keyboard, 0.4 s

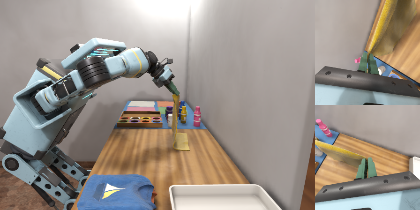R 94 167 1021, 67 73 12, 46 -29 -84, 6. L 95 167 1223, 68 73 -8, -73 67 -12, 5. Base. Camera 455, 0 22 98, 100 -2 0

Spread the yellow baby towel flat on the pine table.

R> a47 f43 s1 k1 q2 j4 L> a47 f42 s2 k1 e1 j4 z2
